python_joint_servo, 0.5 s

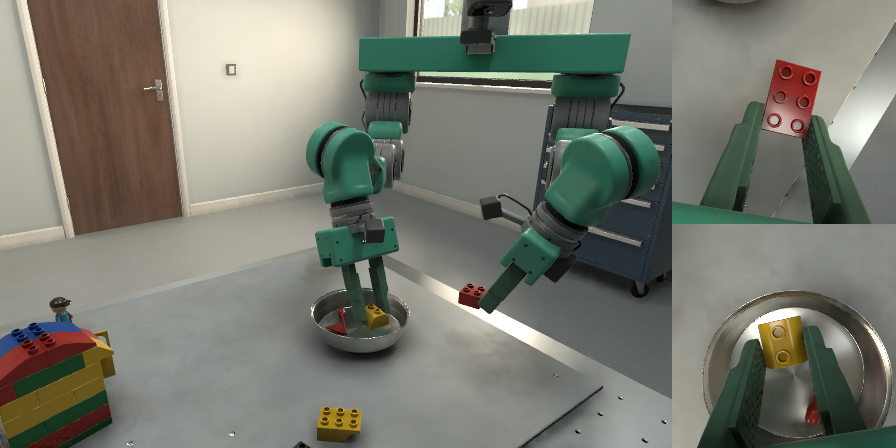R joints -9 48 36 27 157 115 101, 697 -61 48, 22 30 -93, 80 -60 0, 31. L joints -3 52 38 17 153 143 32, 633 93 71, -11 -46 -88, -97 24 0, 31. Torso joints 92. Base. Camera 1256 100 399, -88 -34 -34, -36 93 0
right.servo_j([-0.158, 0.833, 0.621, 0.469, 2.739, 2.010, 1.756])
right.gripper.move(0.031)
left.servo_j([-0.051, 0.916, 0.661, 0.295, 2.676, 2.493, 0.563])
left.gripper.move(0.031)
torso.move(0.092)
base.move(0.000, 0.000, 0.000)

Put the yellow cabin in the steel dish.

right.servo_j([-0.161, 0.789, 0.604, 0.499, 2.758, 1.958, 1.803])
right.gripper.move(0.041)
left.gripper.move(0.000)
